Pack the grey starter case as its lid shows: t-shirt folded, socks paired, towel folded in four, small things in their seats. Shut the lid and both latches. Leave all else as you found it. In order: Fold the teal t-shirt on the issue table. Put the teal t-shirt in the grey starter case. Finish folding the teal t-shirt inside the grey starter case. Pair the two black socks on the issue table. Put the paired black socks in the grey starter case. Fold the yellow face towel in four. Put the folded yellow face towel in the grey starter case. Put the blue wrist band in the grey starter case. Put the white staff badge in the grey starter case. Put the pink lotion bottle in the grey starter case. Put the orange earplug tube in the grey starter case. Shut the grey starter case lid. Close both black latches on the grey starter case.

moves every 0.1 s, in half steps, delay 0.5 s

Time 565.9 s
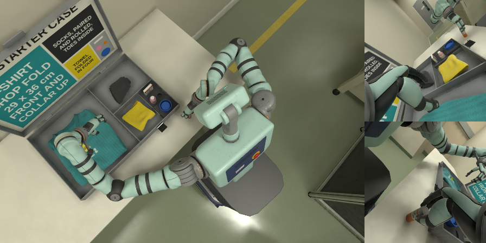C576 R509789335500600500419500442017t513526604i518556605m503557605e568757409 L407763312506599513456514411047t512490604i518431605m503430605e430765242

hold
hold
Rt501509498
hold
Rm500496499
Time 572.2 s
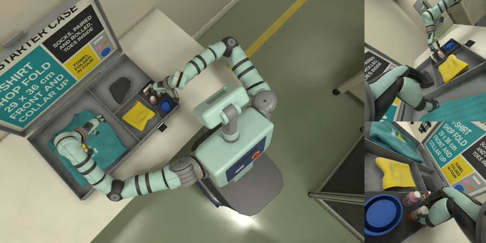C576 R470785362495600502401495516016t513527604i518554605m504556605e555746403 L407763312506599513456514411047t512490604i518431605m503430605e430765242

hold
hold
hold
Rt500511497
hold
Rt500505499i499496499m500498499
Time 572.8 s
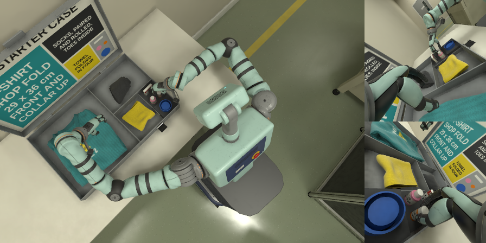C576 R470787362495600502401495516016t513527604i518554605m504556605e555748403 L407763312506599513456514411047t512490604i518431605m503430605e430765242

Rt501500500i500501500m500500501
Rt500499500m500501500
Rt500499500i500502500m500502500
Rt500498500i500502500
Rm500502500
hold
Rt500498500m500500499
Rt500496500i500502500m500501500
hold
Rt500497500
Rm500501500
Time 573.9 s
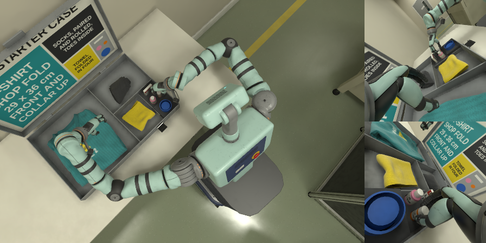C576 R470788362495600502401495516021t513524604i518557605m503558605e555748403 L407763312506599513456514411047t512490604i518431605m503430605e430765242

Rt500498500i500502500m500502500
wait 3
R502482498
R502466498
R504450500
R504438500500500502500t500498500i500501500m500501500
R506436500502502510500
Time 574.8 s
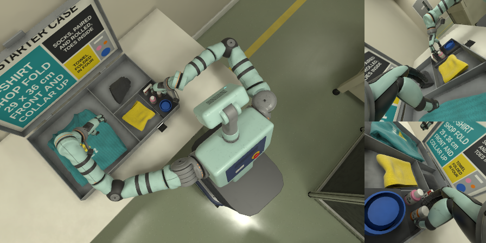C576 R470788362495600502401495516030t513518604i518561605m503561605e555748403 L407763312506599513456514411047t512490604i518431605m503430605e430765242

R510440502504504518500t500498500i500502500m500502500
R512450504504506522500
R512460504504506524500t500498500i499502500m500502500
R512468504504506526500t500498500m500502500
R512476504504506526500t500498500i500502500m500502500
